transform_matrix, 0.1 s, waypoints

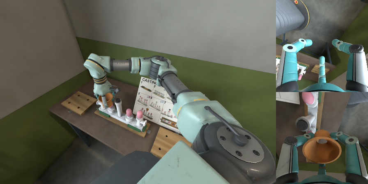R 530 -163 243, 0 0 -100, -6 100 0, 50, tips 0 -33 146, 28 17 146, -29 16 146. L 400 371 321, 0 0 -100, 11 99 0, 63, tips 0 40 146, 34 -19 146, -34 -20 146. Base. Head -38 42. Camera 93 -49 696, 58 -46 -67, -62 -79 0
right matrix: -0.998 -0.058 0.003 0.530 -0.058 0.998 -0.005 -0.163 -0.003 -0.005 -1.000 0.243; gripper: 0.050; thumb: 0.000 -0.033 0.146; index: 0.028 0.017 0.146; middle: -0.029 0.016 0.146
left matrix: -0.994 0.113 -0.001 0.400 0.113 0.994 -0.001 0.371 0.001 -0.002 -1.000 0.321; gripper: 0.063; thumb: 0.000 0.040 0.146; index: 0.034 -0.019 0.146; middle: -0.034 -0.020 0.146
base: 0.000 0.000 0.000
head: -0.664 0.733

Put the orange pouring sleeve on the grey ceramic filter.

right matrix: -0.998 -0.059 0.000 0.532 -0.059 0.998 -0.006 -0.210 0.001 -0.006 -1.000 0.268; gripper: 0.035; thumb: 0.000 -0.025 0.144; index: 0.019 0.011 0.143; middle: -0.018 0.010 0.143
left matrix: -0.994 0.113 -0.001 0.401 0.113 0.994 0.001 0.371 0.001 0.000 -1.000 0.322; gripper: 0.062; middle: -0.034 -0.019 0.146
base: 0.000 0.000 0.001
head: -0.650 0.737
